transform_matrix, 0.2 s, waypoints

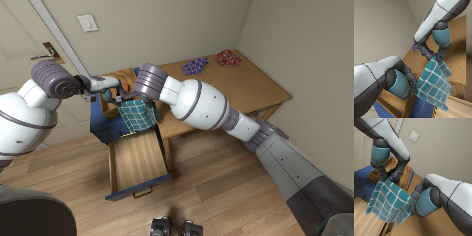R 557 192 1030, 8 3 -100, 91 42 9, 0, tips 23 52 151, 31 70 155, 5 69 153. L 542 328 1030, 8 -3 -100, -95 30 -9, 0, tips 22 -53 151, 31 -69 154, 6 -66 152. Base. Head 7 54. Camera 155 8 1488, 58 7 -81, 12 -99 0
right matrix: -0.417 0.905 0.083 0.557 0.909 0.416 0.034 0.192 -0.004 0.090 -0.996 1.030; gripper: 0.000; thumb: 0.023 0.052 0.151; index: 0.031 0.070 0.155; middle: 0.005 0.069 0.153
left matrix: -0.298 -0.951 0.082 0.542 -0.955 0.297 -0.025 0.328 -0.001 -0.086 -0.996 1.030; gripper: 0.000; thumb: 0.022 -0.053 0.151; index: 0.031 -0.069 0.154; middle: 0.006 -0.066 0.152
base: 0.000 0.000 0.000
head: 0.120 0.950

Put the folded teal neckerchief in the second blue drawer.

right matrix: -0.487 0.870 0.071 0.536 0.873 0.486 0.039 0.211 -0.001 0.081 -0.997 1.015; thumb: 0.024 0.070 0.144; index: 0.029 0.053 0.148; middle: 0.006 0.064 0.151
left matrix: -0.230 -0.970 0.082 0.513 -0.973 0.230 -0.011 0.346 -0.009 -0.083 -0.997 1.015; thumb: 0.024 -0.071 0.143; index: 0.029 -0.054 0.148; middle: 0.007 -0.064 0.151
